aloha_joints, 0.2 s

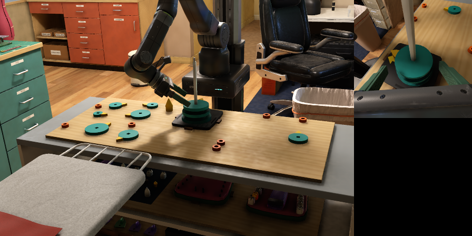R joints 7 55 73 40 88 39, 520 39 111, -37 69 -62, 88 48 1, 110. Torso joints 498. Base. Camera 1922 642 662, -84 -38 -38, -40 92 -5
[0.118, 0.963, 1.274, 0.698, 1.538, 0.689, 1.00, 0.498, 0.000, 0.000, 0.000]

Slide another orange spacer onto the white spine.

[0.216, 0.993, 1.208, 0.683, 1.560, 0.690, 0.63, 0.498, 0.000, 0.000, 0.000]
